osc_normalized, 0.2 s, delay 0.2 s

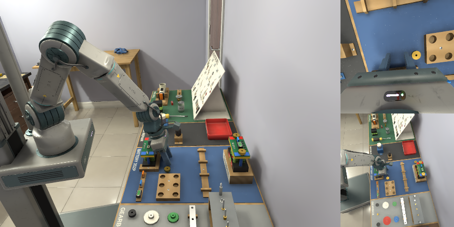R 510 -125 19, 27 -7 -96, -27 -96 0, 37. Base. Camera 439 -854 623, 11 87 -48, 99 -16 -6

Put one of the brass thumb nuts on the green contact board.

[0.002, 0.001, 0.099, 0.000, 0.000, 0.000, 0.32, 0.000, 0.000, 0.000]
